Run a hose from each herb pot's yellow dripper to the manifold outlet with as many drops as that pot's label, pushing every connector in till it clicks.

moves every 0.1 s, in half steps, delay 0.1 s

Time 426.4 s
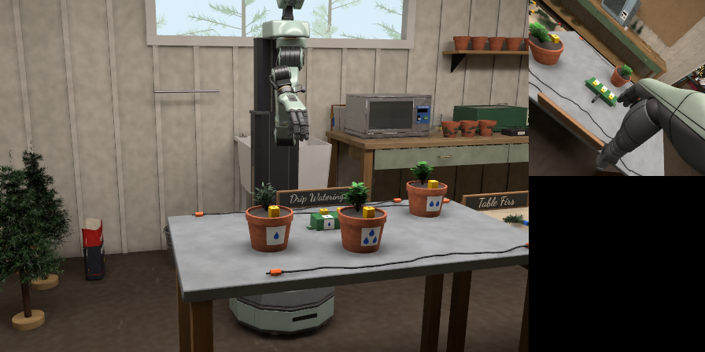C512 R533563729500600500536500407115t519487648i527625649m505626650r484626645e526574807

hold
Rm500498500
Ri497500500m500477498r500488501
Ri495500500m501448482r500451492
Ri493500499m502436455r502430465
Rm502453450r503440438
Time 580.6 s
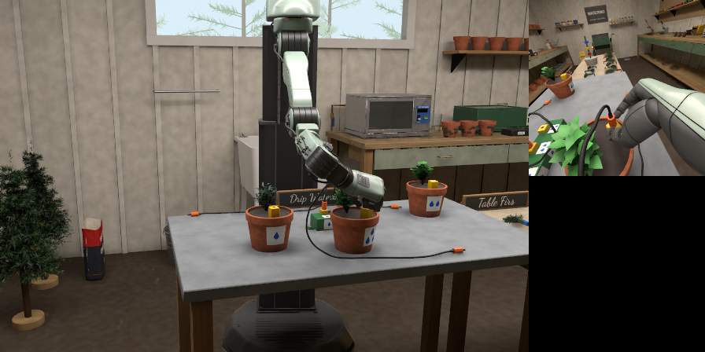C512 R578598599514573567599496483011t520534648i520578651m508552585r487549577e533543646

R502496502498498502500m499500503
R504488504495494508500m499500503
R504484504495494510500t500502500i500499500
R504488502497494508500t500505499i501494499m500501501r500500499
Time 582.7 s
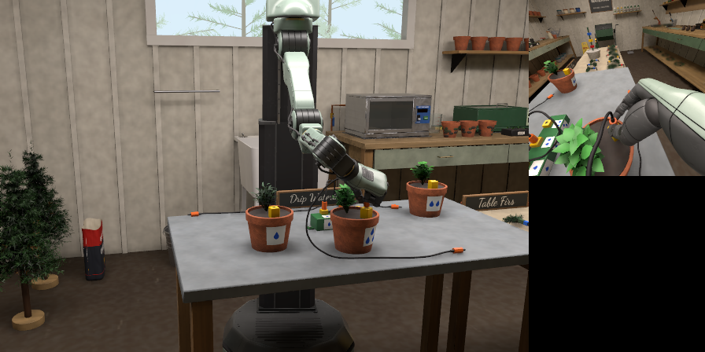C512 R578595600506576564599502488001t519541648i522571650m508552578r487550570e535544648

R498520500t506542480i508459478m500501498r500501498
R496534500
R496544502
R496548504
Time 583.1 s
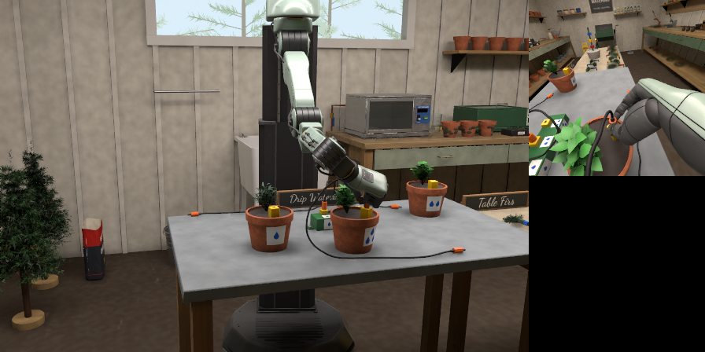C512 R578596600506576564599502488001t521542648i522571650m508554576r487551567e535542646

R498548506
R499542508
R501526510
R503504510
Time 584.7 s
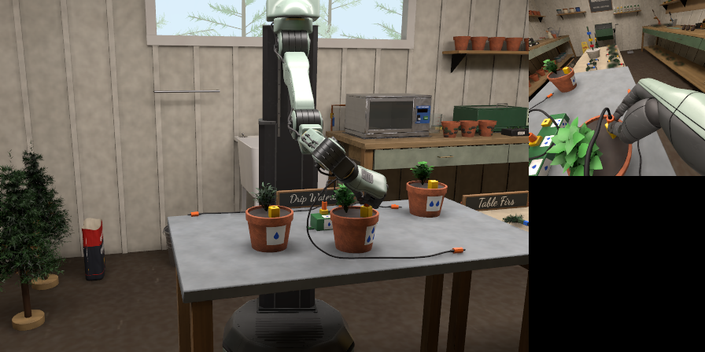C512 R578596600506577564599502488000t522545647i521571650m508554575r487552567e535544648

R500502498t504527489i506469487
Rt501508497i502491497
Rt499500500i500501500
Rt500499500
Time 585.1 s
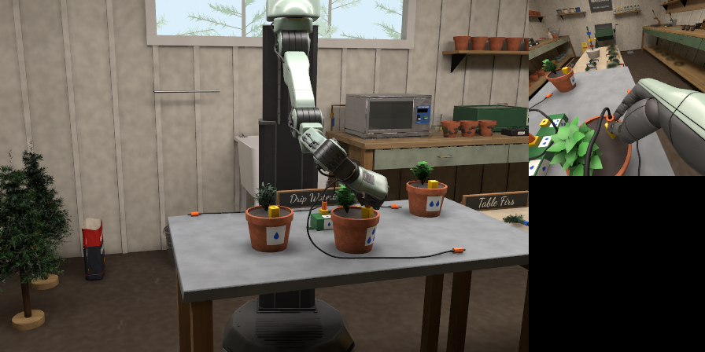C512 R578597599506577564599502488000t522544648i521572650m508554575r487552567e536543647

Ri500500499
Rt500499499i500500499
Rt500497499i500502499
Rt499493500i499504500m500500502r500498504
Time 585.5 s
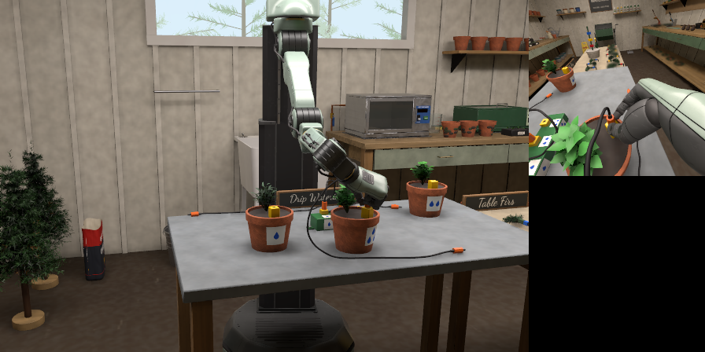C512 R578597599506576564599502488002t522543648i521574650m508554575r487552567e536543647

Ri499505500m500498509r500498506
Rt498495501i499502500m500499506r500499506
Ri500499500m500497506r500499507
R500496502t499499501m500500506r500499506
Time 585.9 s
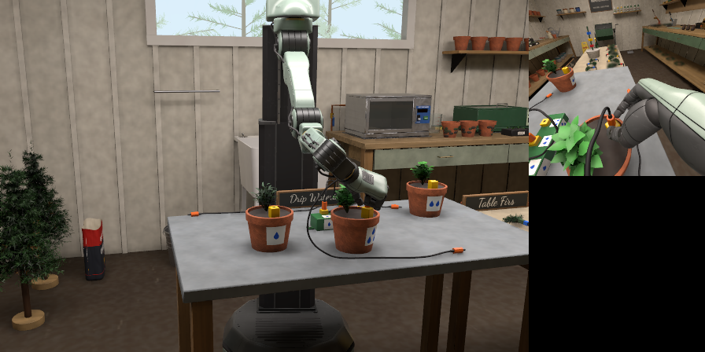C512 R578597599506576564599502488010t521536648i520579650m508552582r487550572e536543647

R498492504r500498505
Rm499502504
Rm499501502
Rm500500502r500500501
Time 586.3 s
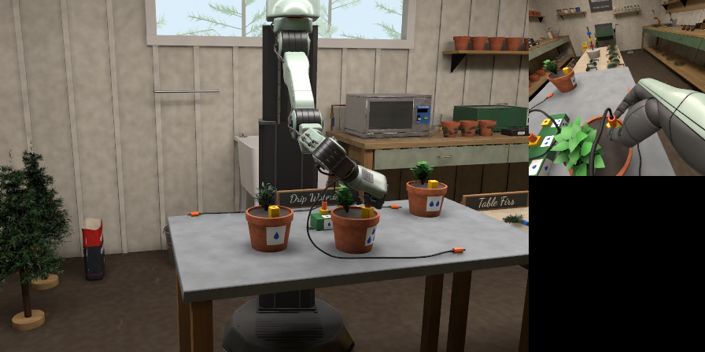C512 R578596600506576564599502488010t520535649i520578650m508552588r487548579e535544648

hold
Rm500500501
hold
R502498502
R506496504
R510496507
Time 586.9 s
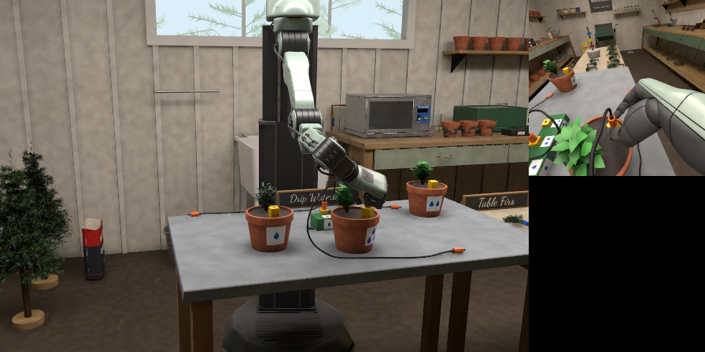C512 R578596600506576564599502488010t520535649i521578650m508552589r487548580e535544648

hold
R502500502
hold
Rt500504500i501497500
Rt500505500i501496500
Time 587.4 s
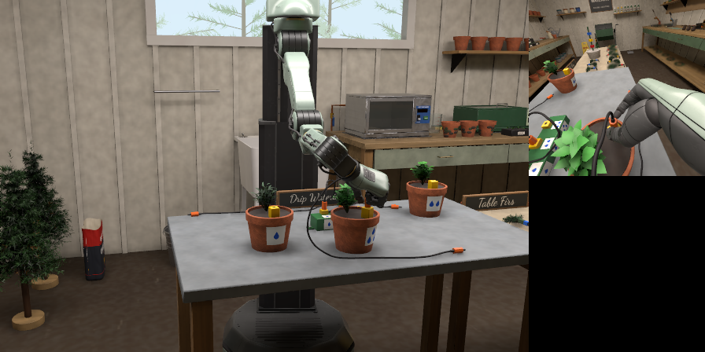C512 R579595601506576564599502488010t520535649i521577650m508552589r487548580e536545649

Ri500496500
Ri500496500
Rt500499500i500496500
Rt500501500i500499500
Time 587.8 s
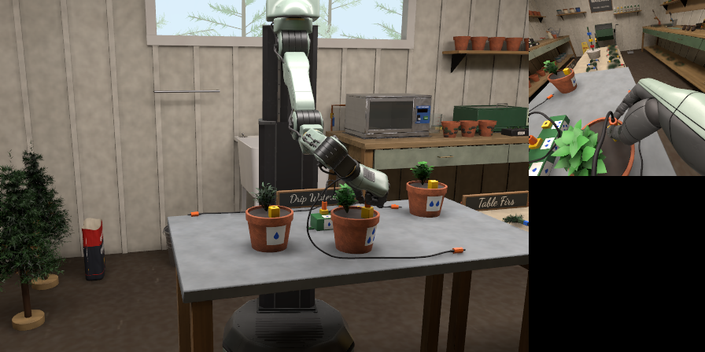C512 R579595601506576564599502488005t520538649i521573650m508552590r487548580e536545649

Rt501514496i502488496m500500498r500500498
Rt502526491i504477491m500500496r500500496
Rt504534486i506470486
Rt504532487m500500496r500500496
Rt504532487m500500496r500500497
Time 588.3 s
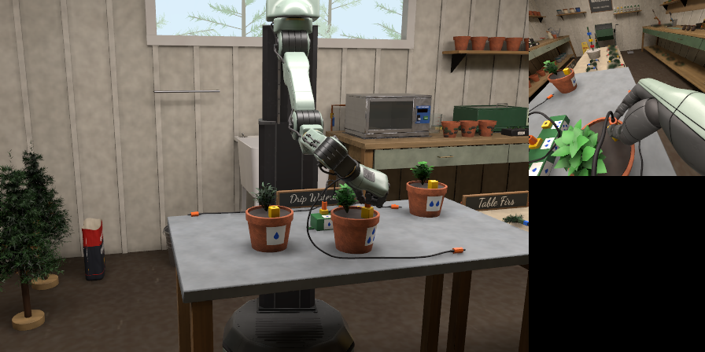C512 R579595601506576564599502488001t520541648i521571650m508552586r487548576e536545649

Rm500500496r500500497
Rm500500496r500501497
hold
Rm500500496r500501497
hold
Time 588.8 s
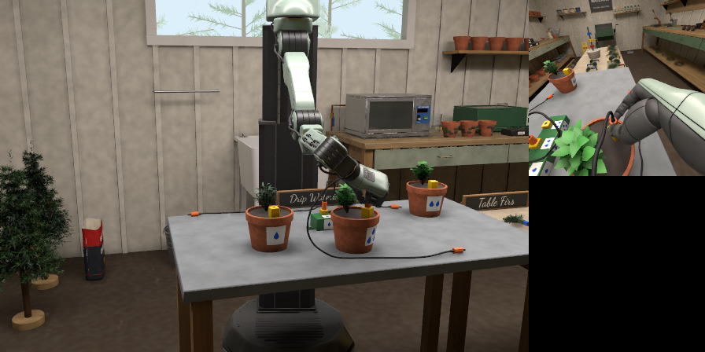C512 R579595601506576564599502488001t520541648i521571650m508553581r487549572e536545649

Rm500500497r500501497
R500496500m500501498
R500494500
R498492500m500501499r500502499
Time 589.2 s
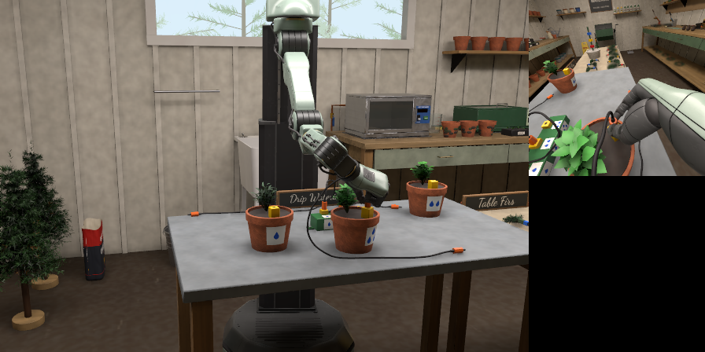C512 R579595601506576564599503488002t519541648i521571650m508553577r487550569e536546649

R496488498500504498500
R492486495500508498500
R491486491500512500500
R489490489500514500500
